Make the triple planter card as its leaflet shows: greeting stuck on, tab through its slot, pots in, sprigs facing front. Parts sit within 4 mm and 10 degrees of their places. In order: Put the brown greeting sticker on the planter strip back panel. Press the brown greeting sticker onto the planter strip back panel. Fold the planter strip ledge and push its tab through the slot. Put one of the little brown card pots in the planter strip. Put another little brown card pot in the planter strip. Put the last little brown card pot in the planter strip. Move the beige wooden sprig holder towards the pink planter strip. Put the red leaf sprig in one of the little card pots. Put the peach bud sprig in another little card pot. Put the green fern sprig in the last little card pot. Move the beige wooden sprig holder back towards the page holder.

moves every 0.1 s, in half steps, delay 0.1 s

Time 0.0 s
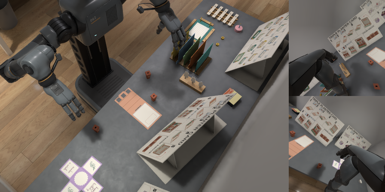C562 R423738368501600501572500431096t517487622i529606624m506607625r482607621e346749417 L524726443499600500428499569096t517513622i529394623m506393625r482393621e545712534

hold
R500496500 L500496500
R500484500e500484500 L500484500e500484500
R500468500e500468500 L500468500e500468500
R500456502e500458500 L500456502e500458500
R500448502e502452498 L500448502e498454498
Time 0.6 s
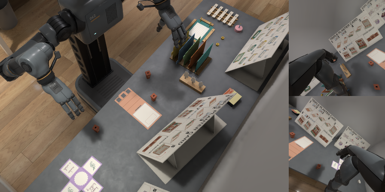C562 R423733368501600501572500431096t517487622i529606624m506607625r482607621e346746417 L524721443499600500428499569096t517513622i529394623m506393625r482393621e545708534

R500448500e502452498 L500450500e498454498
R500456500e500458500 L500458500e500458500
R500460500e500460500 L500460500e500460500
R500462500e500462500 L500460500e500460500
R500462500e500462500 L500460500e500460500
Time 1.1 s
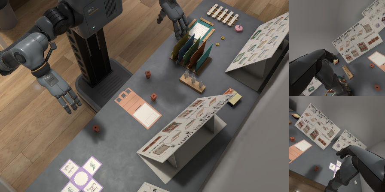C562 R423720368501600501572500431096t517487622i529606624m506607625r482607621e347733416 L524709443499600500428499569096t517513622i529394623m506393625r482393621e545696534

R500462500e500460500 L500462500e500460500
R500462500e500460500 L500462502e500462500
R500468500e498466502 L500468502e502464502
R500480502e498478504 L500482500e502474502
hold
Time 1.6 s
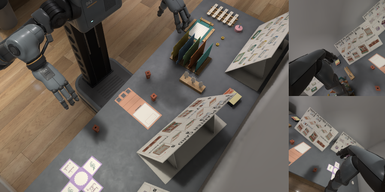C562 R423711368501600501572500431096t517487622i529606624m506607625r482607621e347723416 L524699443499600500428499569096t517513622i529394623m506393625r482393621e545685534

R500500500
hold
hold
hold
B500500495
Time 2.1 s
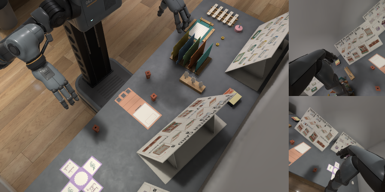C562 R423711368501600501572500431096t517487622i529606624m506607625r482607621e346722417 L524699443499600500428499569096t517513622i529394623m506393625r482393621e545684534

B500500482
B500500463
R496500498 L496498498 B500500447
R492500498 L494498496 B500500439
L494498498 B500500439
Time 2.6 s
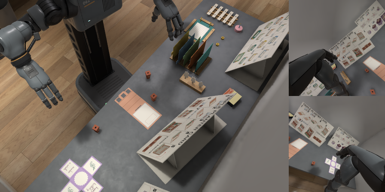C562 R406711369500600501564500423096t517487622i529606623m506607625r482607621e337722424 L514699432499600500437499577096t517513622i529394623m506393625r482393621e546684523

B500500448
B500500463
R506498502 B500500483
L506500502
R506500500 L506500502
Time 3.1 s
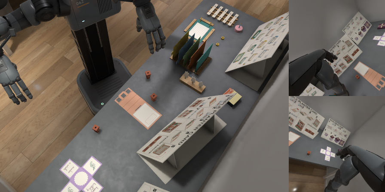C562 R383711373501600501552500415096t517487622i529606623m506607625r482607621e322722440 L500699419499600500448499586096t517513622i529394623m506393625r482393621e545684502

hold
hold
L498500500
hold
hold
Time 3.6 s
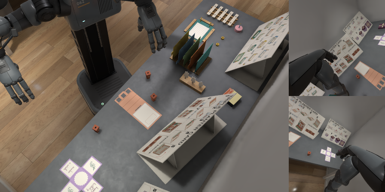C562 R385711373501600501552500415096t517487622i529606623m506607625r482607621e323722439 L501699420499600500448499585096t517513622i529394623m506393625r482393621e545684503

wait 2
Lm500510501r500504501
Lm500534493r502523500
Li500501500m500555472r505557482
Lm500550457r505560457
Lm500528462r503540451
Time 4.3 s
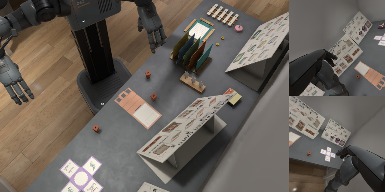C562 R385711373501600501552500415096t517487622i529606623m506607625r482607621e323722440 L501699420499600500448499585085t517513622i529394624m506428617r484420620e545684503

hold
Lm500503492r500502487
Lm500501494r500501494
R502500500t501501500i500501500 Lr500500495
Rt524515503i501507497m500505499r500501500
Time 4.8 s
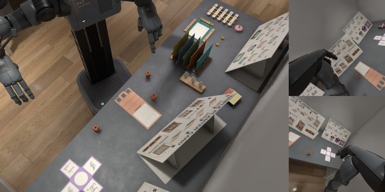C562 R385711373501600501552500415096t517487622i529606623m506607625r482607621e323722440 L501699420499600500448499585071t517513622i529395624m506457578r487460571e545684503

Rt552544495i502522488m500516496r499510496 Lr500499498
Rt559573476i504531479m500532489r498520491
Rt532589457i503529477m500534485r497525486
Rt493578456i502516486m500528482r497525482
Rt477548472i501508492
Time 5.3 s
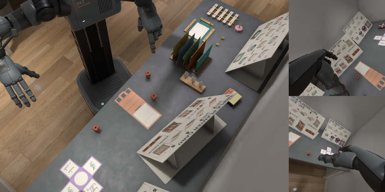C562 R385711373501600501552500415064t582555602i532633607m506638615r480625613e323722440 L501699420499600500448499585071t517513622i529395624m506456575r487460567e545684503

Rt486516492i500504496m500504495r499505496
Rt493501503i500499500m500486511r501495505
Rt494491512i499488511m500440523r504461520
Rt485486516i497477517m500400496r508414504
Rt477481514i498479514m500407455r508406461
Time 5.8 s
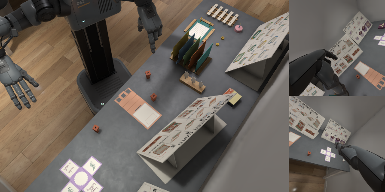C562 R385711373501600501552500415019t561597580i532636604m506631618r480629610e323722440 L501699420499600500448499585071t517513622i529395624m506456575r487460567e545684503

Rt480487507i498486508m500449440r504438443
Rt488493501r501481453
R498500500t494495501i500498500
Rt497497501i500499500m500500495r500501493
R504502500500498500500t498498500i500502499r500501497 L506504500t500496501i499509501
